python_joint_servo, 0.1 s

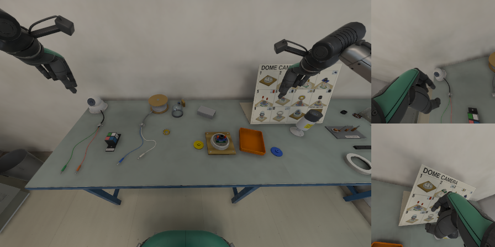R joints 81 61 -51 95 49 -86 54, 628 -381 901, 1 0 -100, 87 -49 1, 20, tips 14 23 125, 15 70 126, 6 44 74, -10 41 66, -21 39 59. L joints 85 68 -50 104 56 -93 55, 581 382 955, 0 0 -100, -87 -49 0, 14, tips 15 -26 125, 15 -67 126, 6 -43 75, -10 -40 66, -22 -39 60. Torso joints 143. Base. Head 0 32. Camera 202 0 1178, 68 0 -74, 0 -100 0
right.servo_j([1.410, 1.069, -0.891, 1.660, 0.853, -1.503, 0.935])
right.gripper.move(0.020)
right.move_thumb(0.014, 0.023, 0.125)
right.move_index(0.015, 0.070, 0.126)
right.move_middle(0.006, 0.044, 0.074)
right.move_ring(-0.010, 0.041, 0.066)
right.move_little(-0.021, 0.039, 0.059)
left.servo_j([1.488, 1.193, -0.865, 1.819, 0.974, -1.619, 0.955])
left.gripper.move(0.014)
left.move_thumb(0.015, -0.026, 0.125)
left.move_index(0.015, -0.067, 0.126)
left.move_middle(0.006, -0.043, 0.075)
left.move_ring(-0.010, -0.040, 0.066)
left.move_little(-0.022, -0.039, 0.060)
torso.move(0.143)
base.move(0.000, 0.000, 0.000)
head.move(-0.001, 0.563)

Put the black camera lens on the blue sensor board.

right.servo_j([1.417, 1.062, -0.890, 1.635, 0.847, -1.504, 0.922])
right.gripper.move(0.019)
right.move_thumb(0.015, 0.022, 0.125)
right.move_middle(0.006, 0.044, 0.073)
right.move_little(-0.022, 0.039, 0.059)
